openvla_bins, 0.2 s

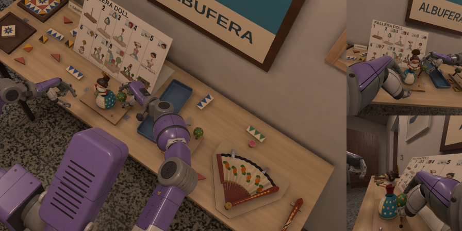R -199 -80 1454, -69 14 71, -19 -98 1, 24, tips 15 15 124, 15 64 125, 7 45 65, -10 42 57. L -380 -60 1386, 62 56 55, -35 82 -44, 18, tips 16 -24 124, 15 -70 125, 7 -43 74, -10 -40 66. Base. Camera 1383, 6 -45 -89

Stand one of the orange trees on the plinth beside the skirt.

128 129 130 123 131 126 25 128 128 128 128 128 128 128 128 128 128 128 128 128 128 128 128 128 128 47 128 128 128 128 128 128 128 128 128 128 128 128 128 128 128
